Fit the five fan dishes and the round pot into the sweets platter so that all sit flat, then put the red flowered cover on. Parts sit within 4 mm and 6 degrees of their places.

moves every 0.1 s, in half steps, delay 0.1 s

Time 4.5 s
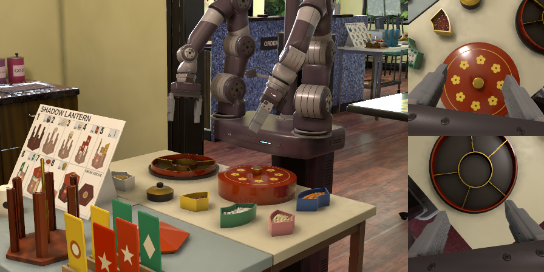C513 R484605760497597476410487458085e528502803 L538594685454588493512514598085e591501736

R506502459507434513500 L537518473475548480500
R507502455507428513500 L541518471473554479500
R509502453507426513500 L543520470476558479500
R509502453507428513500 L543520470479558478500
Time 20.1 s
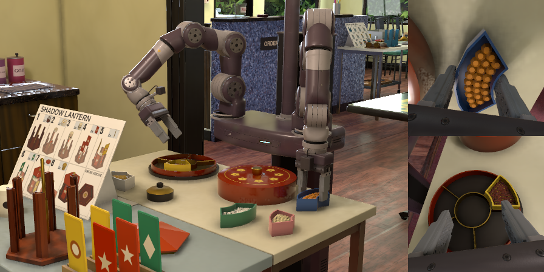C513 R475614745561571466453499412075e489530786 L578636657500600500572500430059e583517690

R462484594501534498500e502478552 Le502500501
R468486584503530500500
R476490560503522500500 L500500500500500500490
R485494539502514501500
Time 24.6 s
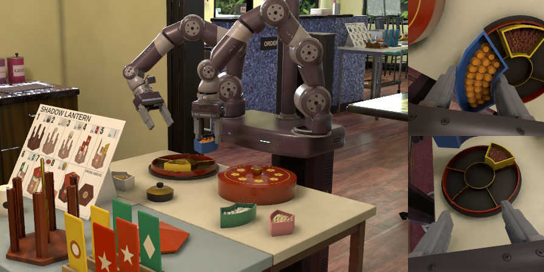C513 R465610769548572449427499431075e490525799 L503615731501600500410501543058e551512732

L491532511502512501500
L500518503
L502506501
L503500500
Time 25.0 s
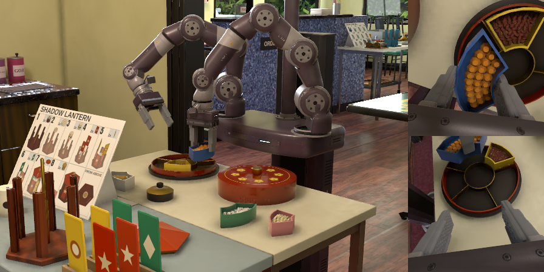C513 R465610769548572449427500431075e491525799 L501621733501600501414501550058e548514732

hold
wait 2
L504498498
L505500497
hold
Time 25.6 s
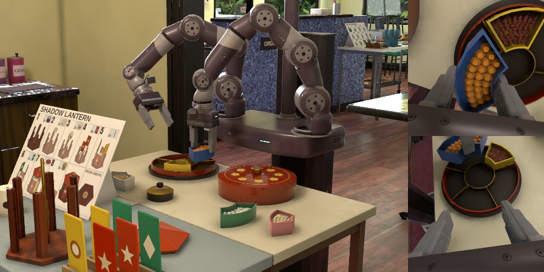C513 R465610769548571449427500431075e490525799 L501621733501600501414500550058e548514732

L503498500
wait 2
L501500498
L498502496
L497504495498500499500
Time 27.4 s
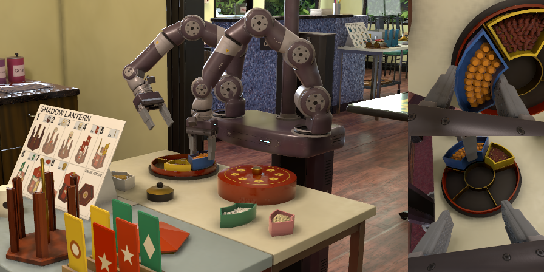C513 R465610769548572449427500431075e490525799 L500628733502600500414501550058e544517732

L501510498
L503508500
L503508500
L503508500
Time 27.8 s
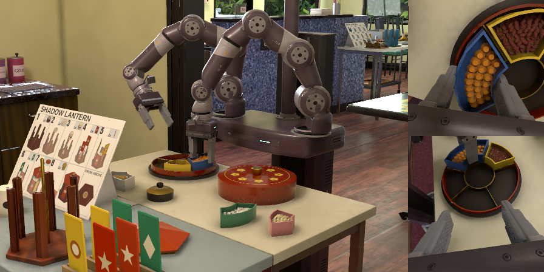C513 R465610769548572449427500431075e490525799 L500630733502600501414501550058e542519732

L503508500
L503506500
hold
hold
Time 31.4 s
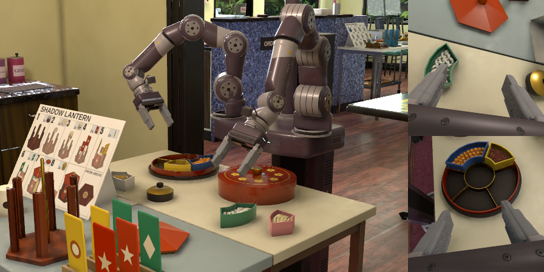C513 R465610769548572449427499431075e490525799 L517611640445568452429491570085e570514702

L523534412478510506500
L516548434482508504500
L511546463
L507534485495500503500
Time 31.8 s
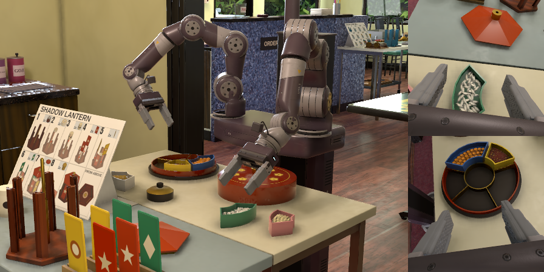C513 R465610769548572449427500431075e490525799 L521620623439560448435499576085e570527686

L504516498
hold
hold
hold
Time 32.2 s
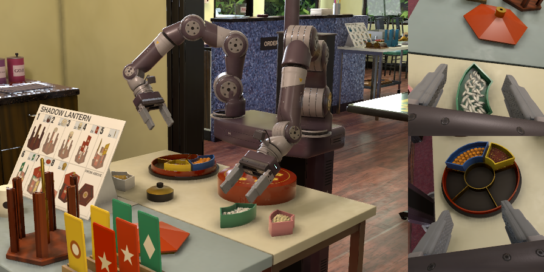C513 R465610769548572449427500431075e491525799 L521622623438558447434499575085e570529684

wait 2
L499498502
hold
L499498502
hold
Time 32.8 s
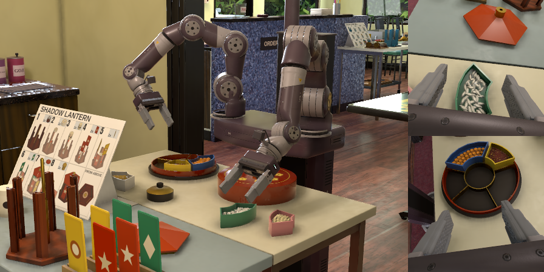C513 R465610769548572449427500431075e490525799 L521622622438558447434499575085e570529684

hold
L502508504500500497500
L502520504
L500532503
L500538503500500500489
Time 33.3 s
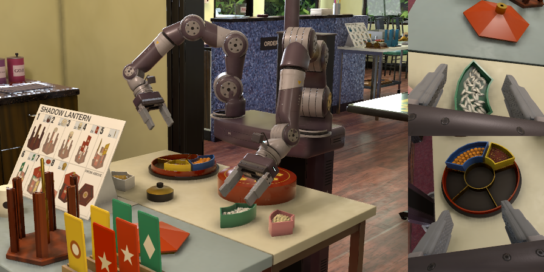C513 R465610769548572449427500431075e490525799 L521625623439559447434500575085e569530684

L502536504
L503526502
L502514501
L502506501
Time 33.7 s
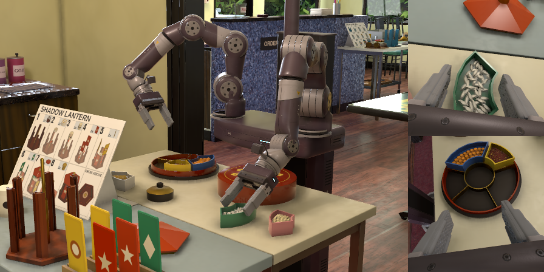C513 R465610769548572449427500431075e490525799 L521632623439559447434500575074e568535680

hold
hold
L502498501498498499478
hold
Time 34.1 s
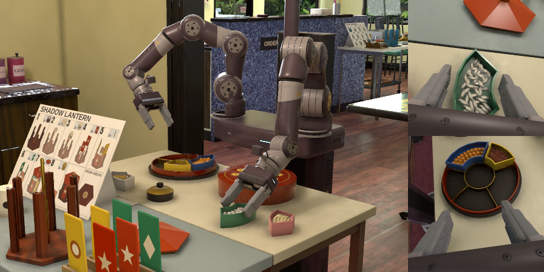C513 R465610769548572449427500431075e490525799 L521633623439559447434500575074e568536680

L502498501500500500500
hold
hold
L502500501500500500492
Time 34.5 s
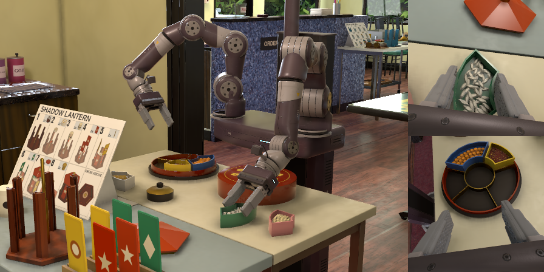C513 R465610769548572449427500431075e490525799 L521633623440559446434501575057e567536680

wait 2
L502486501
L500468503
L497438508500504500500
L489414517499508502500
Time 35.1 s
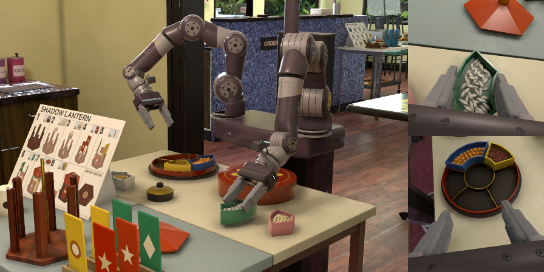C513 R465610769548572449427500431075e490525799 L521629623440559447434501575057e568534681

L479408540500520500500
L466414563500532500500
L453434583502544501500
L445458597502550501500
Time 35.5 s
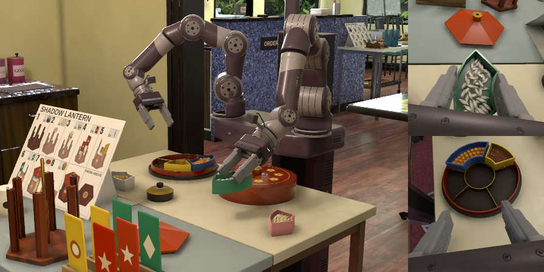C513 R465610769548572449428500431075e490525799 L514610635430559460451501587057e571519693

L443480605502554501500
L444492611502556501500
L444496614500558503500
L446500615500558503500
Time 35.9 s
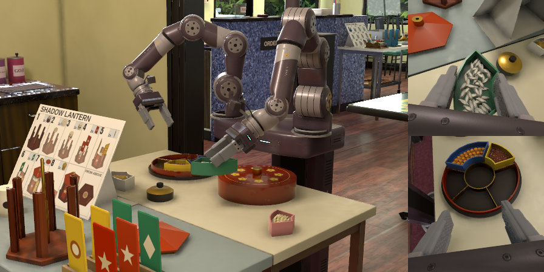C513 R465610769548572449428500431075e490525799 L504607654421559485482501598057e570517696

L447502613502558501500
L448502612502558501500
L450500613502556501500
L450500613502556501500
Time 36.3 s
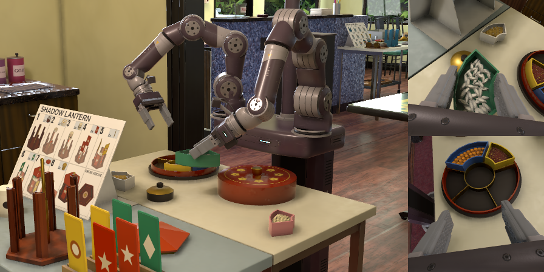C513 R465610769548572449427500431075e490525799 L493608677421559517522501598057e564518698

L453500613500556500500
L454500611502558501500
L455500610502558501500
L456500608500556503500
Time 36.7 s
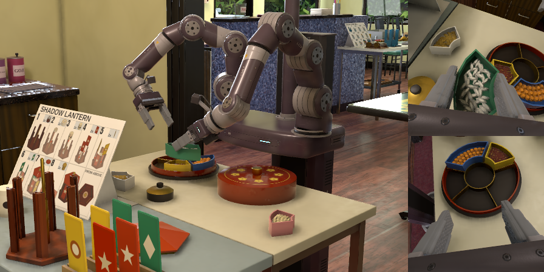C513 R465610769548572449427500431075e490525799 L482609700434559547558500581057e554520700

L458500609500556503500
L458500609502556501500
L459504608502556501500
L460510603502554501500
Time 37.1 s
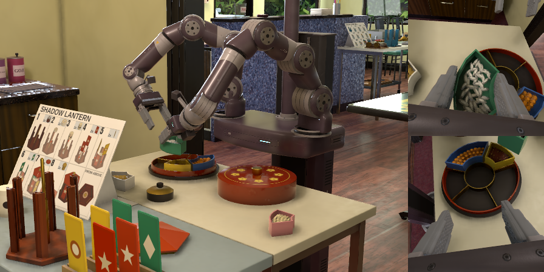C513 R465610769548572449427500431075e491525799 L473609722458559569585500552057e542525704

L465526590502548501500
L473540573502538501500
L484542546502524501500
L494532521
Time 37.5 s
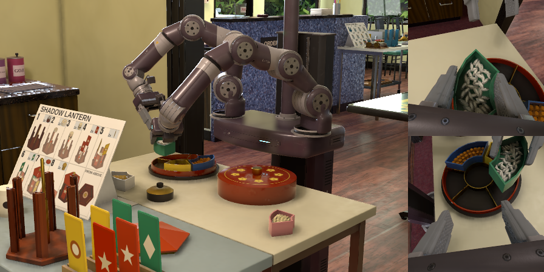C513 R464610769548572449427500431075e491525799 L466615739482559579597500523057e528537710

L502518507
hold
hold
hold
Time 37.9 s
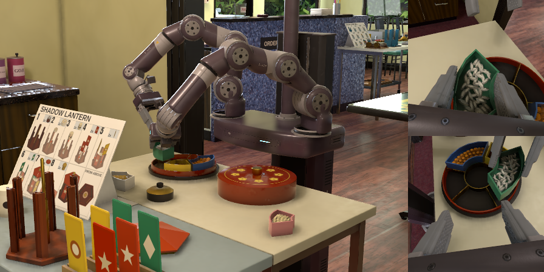C513 R465610769548572449427500431075e491525799 L465619741483558579598500521057e525541710

hold
L503500500499502502500
L503504500
L503506500
L503508500
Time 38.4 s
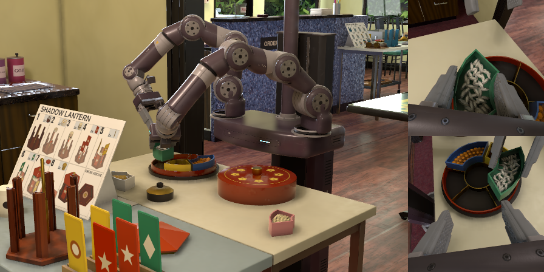C513 R465610769548572449427500431075e491525799 L465620741483559579598501520057e525541710

L503508500
L503508500
L503508500
L503508500
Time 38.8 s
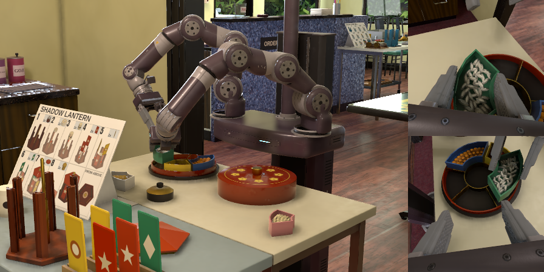C513 R465610769548572449427500431075e491525799 L465622741483559579598501520057e524543710

L503508500
L503508500
L503508500
L503510500
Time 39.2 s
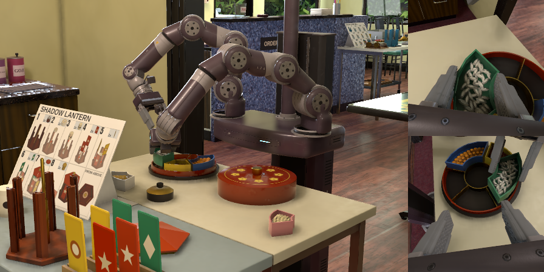C513 R465610769548572449427500431075e491525799 L465624741483559579598501520057e524544710

L502510501
L502508501
L503508500
L503508500
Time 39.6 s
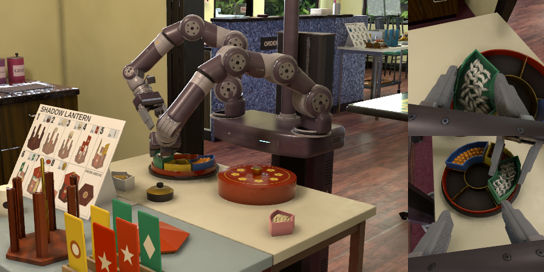C513 R465610769548572449427500431075e491525799 L465627741483559579598501520057e523546710

L503508500
L503508500
L503508500
L503508500
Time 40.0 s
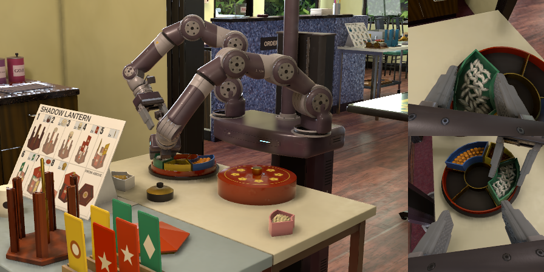C513 R465610769548572449427500431075e491525799 L465629741483559579598501520057e522547709

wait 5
L504500501
hold
hold
L503498500
hold
hold
hold
L503498500500500500518
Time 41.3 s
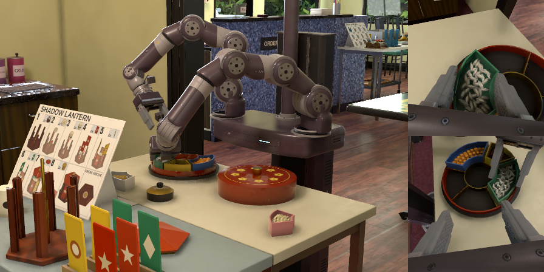C513 R465610769548572449427500431075e491525799 L465629741483559579598501520057e522548709

hold
hold
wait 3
L503490500
L504478501
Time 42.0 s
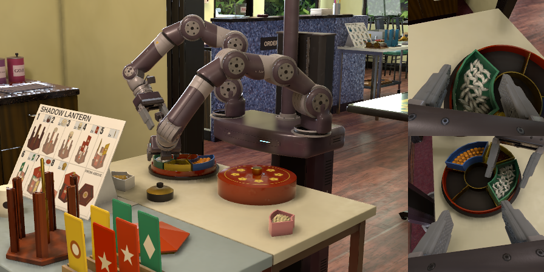C513 R465610769548572449427500431075e491525799 L465629741483559579598501520075e522548709

L504456501
L507438501
L521426499
L538426500
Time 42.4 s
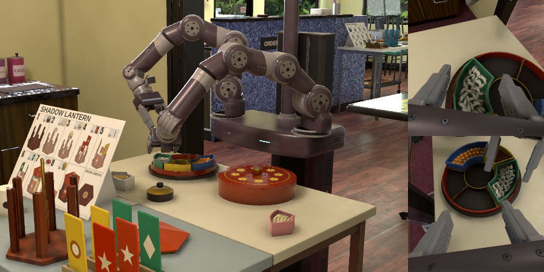C513 R465610769548571449427500431075e491525799 L466620741483559579598501520075e527539711

L556450500
L564482499
L551498499
L534502499
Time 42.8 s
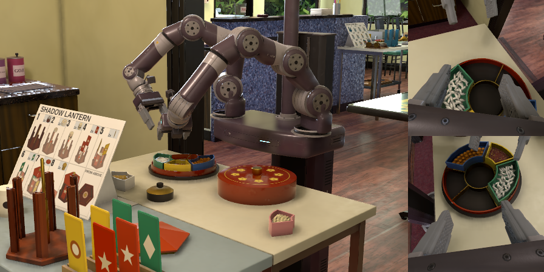C513 R465610769548571449428500431075e490525799 L477612741483559579598501520075e534530711

L517500501
L509500502
hold
hold
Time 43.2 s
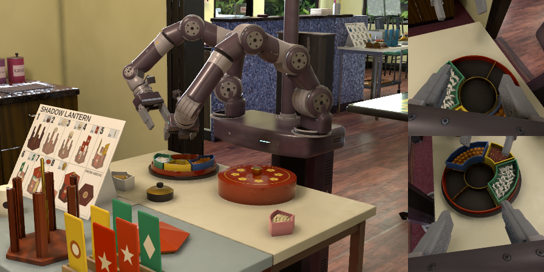C513 R464610769548571449427500431075e490525799 L480612741483559579598501520075e535529711

B499500501
L503498500 B491497510
B477491527
B463485544
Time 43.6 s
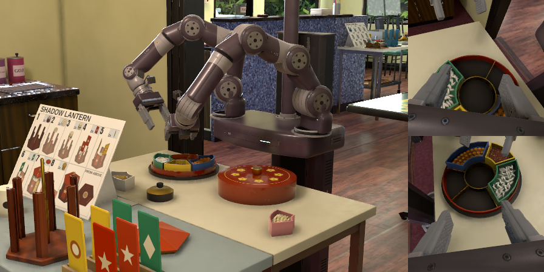C513 R465610768548572450428500430075e491525800 L481612740483559579598501521075e536529712

B455482552
B454482552
B462485543
B477491527
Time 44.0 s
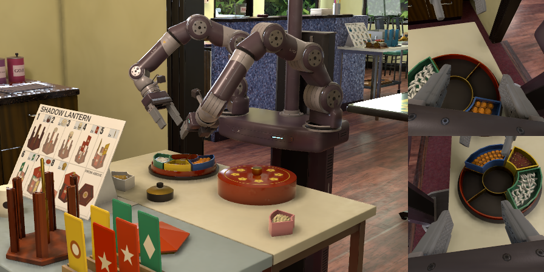C513 R476609774555572457440499420075e496525808 L496611748470559575593501536075e556529729

hold
L499502490500500500500
hold
hold
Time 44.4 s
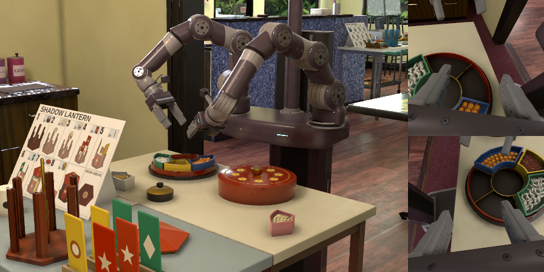C513 R477610773557572459442500418075e497525808 L498612748468559574592501539075e558529730

hold
hold
hold
hold
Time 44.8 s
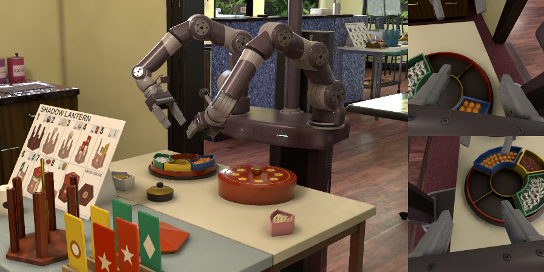C513 R477610774557571459442499418075e497525808 L498612749468559574592501538075e557529730

R503494500 L503494500
R504482502e500484500 L504482502e500484500
R504464502e500466500 L504466502e500466500
R503452500e500456500 L503452500e500456500
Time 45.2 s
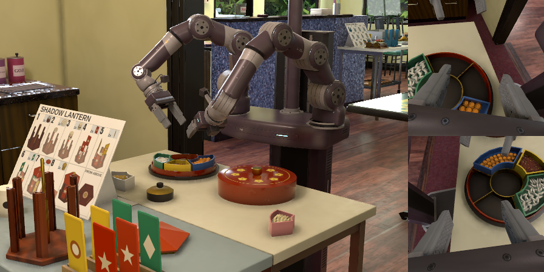C513 R477608773557571459442500418075e497524808 L498610749468559574592501538075e558528731

R503448500e503454500 L503448500e501454502
R501450502e501456502 L501448502e501454502
R501458502e497458500 L501458502e499460498
R503474500e493470498 L503476500e495472497
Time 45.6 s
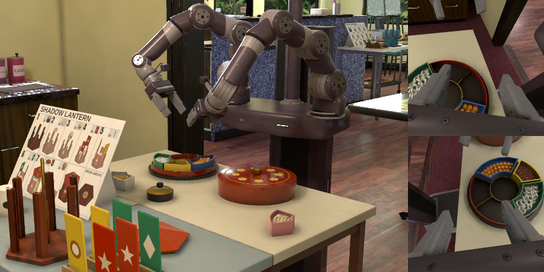C513 R477598773557572459442499418075e497514809 L498600749468559574592501538075e558518731

hold
L503498500
hold
hold
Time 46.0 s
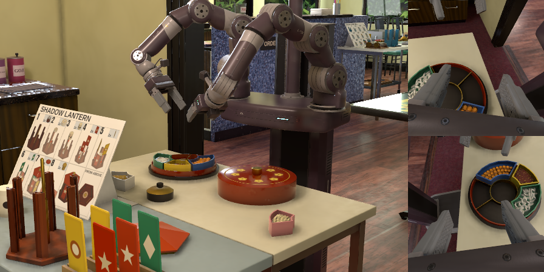C513 R477595773557571459442500418075e496511808 L498597749468559574592501538075e557514730

hold
R498502491501502502509 L505500488498492501509
R490506477503504503500 L509502471497482500500
R480512456504506505500 L517504443494464500500
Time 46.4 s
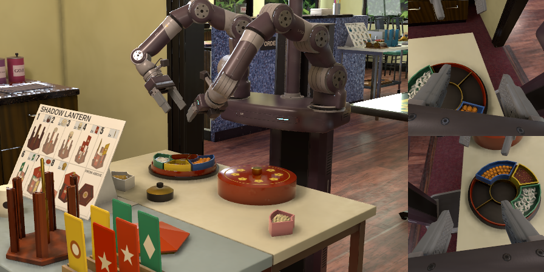C513 R477596773556572459442500419075e496511808 L498597748467559573592502540083e558514730

R472518437504510507500 L524506418493448501500
R463524421506514510500 L530510397492438499500
R457526413506516510500 L535512388490434498500
R453528409508516512500 L535512382492432497500
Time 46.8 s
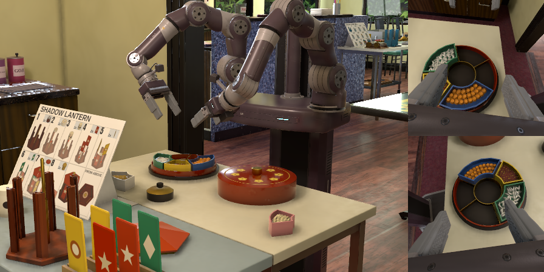C513 R471600761551576459437500422084e493513803 L502599732445562556573504568084e567510727

R453528409508516512500 L537512384493432498500
R454528407508518512500 L538512382495434497500
R456528409506518510500 L541510382496436495500
R454528407508518509500 L544510383496438495500
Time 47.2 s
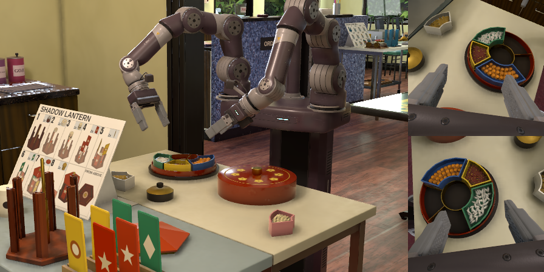C513 R460606742541582460429501430084e487519792 L509602708427565521533507594084e577508725

R453528409509516511500 L545510381497438497500
R453528409509516511500 L545512381497440497500
R453526409509518511500 L544510383499442498500
R454526410509518511500 L545510384499442498500
